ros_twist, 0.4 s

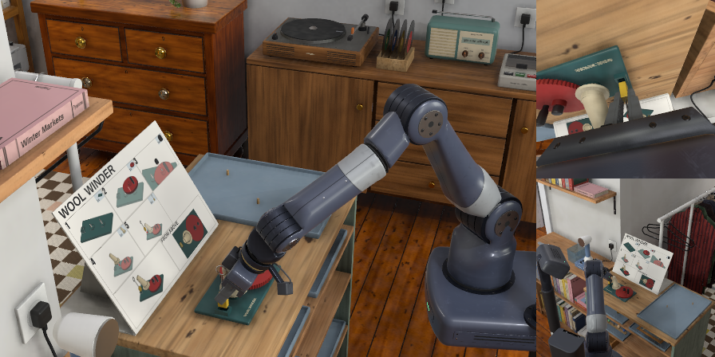R 614 252 58, 53 -13 -84, 24 97 0, 11. Base. Camera 389 1437 1039, 10 -86 -51, -99 -10 -1

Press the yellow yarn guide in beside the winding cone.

twist: {linear: {x: 0.002, y: -0.003, z: 0.000}, angular: {x: 0.00, y: 0.00, z: 0.00}}
gripper: {position: 0.000}
cmd_vel: {linear: {x: 0.000, y: 0.000}, angular: {z: 0.000}}
